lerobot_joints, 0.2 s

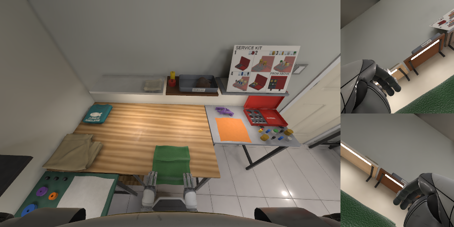R joints -12 14 -56 50 -130 -84 154, 304 -99 12, 91 3 -41, 41 1 91, 64, tips 12 11 134, 25 90 135, 7 92 135, -11 93 131. L joints -9 16 -60 50 -128 -83 155, 314 100 11, 91 -9 -41, -40 4 -91, 68, tips 11 -7 134, 25 -90 135, 7 -92 135, -11 -93 131. Torso joints 931. Base. Head 0 48. Camera 129 0 848, 67 0 -74, 0 -100 0
{"right_j1.pos": -12.1, "right_j2.pos": 14.0, "right_j3.pos": -56.2, "right_j4.pos": 50.0, "right_j5.pos": -130.0, "right_j6.pos": -84.1, "right_j7.pos": 154.3, "right_grip.pos": 61, "right_thumb_x.pos": 12.1, "right_thumb_y.pos": 11.1, "right_thumb_z.pos": 133.7, "right_index_x.pos": 25.2, "right_index_y.pos": 90.4, "right_index_z.pos": 135.3, "right_middle_x.pos": 6.7, "right_middle_y.pos": 91.7, "right_middle_z.pos": 135.5, "right_ring_x.pos": -11.2, "right_ring_y.pos": 92.7, "right_ring_z.pos": 131.4, "left_j1.pos": -9.2, "left_j2.pos": 16.4, "left_j3.pos": -60.2, "left_j4.pos": 50.2, "left_j5.pos": -128.0, "left_j6.pos": -83.3, "left_j7.pos": 155.4, "left_grip.pos": 65, "left_thumb_x.pos": 11.5, "left_thumb_y.pos": -7.1, "left_thumb_z.pos": 134.0, "left_index_x.pos": 24.5, "left_index_y.pos": -90.2, "left_index_z.pos": 135.2, "left_middle_x.pos": 6.8, "left_middle_y.pos": -92.0, "left_middle_z.pos": 135.1, "left_ring_x.pos": -11.4, "left_ring_y.pos": -93.1, "left_ring_z.pos": 131.5, "t1.pos": 930.8, "forward.pos": 0.0, "left.pos": 0.0, "turn_left.pos": 0.0, "pan.pos": -0.1, "tilt.pos": 48.1}

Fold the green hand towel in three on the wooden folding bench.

{"right_j1.pos": -12.6, "right_j2.pos": 14.4, "right_j3.pos": -56.4, "right_j4.pos": 51.0, "right_j5.pos": -130.0, "right_j6.pos": -84.0, "right_j7.pos": 153.8, "right_grip.pos": 53, "right_thumb_x.pos": 13.1, "right_thumb_y.pos": 16.1, "right_thumb_z.pos": 133.7, "right_index_x.pos": 25.2, "right_index_y.pos": 85.4, "right_index_z.pos": 135.3, "right_middle_x.pos": 6.7, "right_middle_y.pos": 86.7, "right_middle_z.pos": 135.5, "right_ring_x.pos": -11.3, "right_ring_y.pos": 87.7, "right_ring_z.pos": 131.4, "left_j1.pos": -9.6, "left_j2.pos": 16.8, "left_j3.pos": -60.4, "left_j4.pos": 51.1, "left_j5.pos": -128.0, "left_j6.pos": -83.3, "left_j7.pos": 154.9, "left_grip.pos": 58, "left_thumb_x.pos": 12.5, "left_thumb_y.pos": -11.1, "left_thumb_z.pos": 134.0, "left_index_x.pos": 24.5, "left_index_y.pos": -85.2, "left_index_z.pos": 135.2, "left_middle_x.pos": 6.8, "left_middle_y.pos": -87.0, "left_middle_z.pos": 135.1, "left_ring_x.pos": -11.4, "left_ring_y.pos": -88.1, "left_ring_z.pos": 131.5, "t1.pos": 930.8, "forward.pos": 0.0, "left.pos": 0.0, "turn_left.pos": 0.0, "pan.pos": 0.0, "tilt.pos": 48.0}
